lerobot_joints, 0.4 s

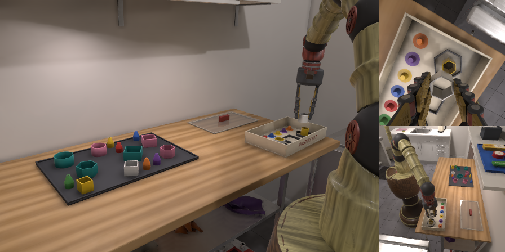R joints 75 39 19 58 0 64 7, 222 -720 104, 0 1 -100, -99 -13 0, 35. Torso joints 249. Base. Camera 125 512 446, 41 -85 -33, -90 -45 2
{"j1.pos": 75.3, "j2.pos": 39.4, "j3.pos": 19.0, "j4.pos": 58.3, "j5.pos": 0.4, "j6.pos": 63.6, "j7.pos": 6.9, "grip.pos": 26, "t1.pos": 249.2, "forward.pos": 0.0, "left.pos": 0.0, "turn_left.pos": 0.0}

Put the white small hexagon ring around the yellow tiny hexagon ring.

{"j1.pos": 76.4, "j2.pos": 42.2, "j3.pos": 18.3, "j4.pos": 55.8, "j5.pos": 0.1, "j6.pos": 63.7, "j7.pos": 5.4, "grip.pos": 19, "t1.pos": 249.3, "forward.pos": 0.0, "left.pos": 0.0, "turn_left.pos": 0.0}
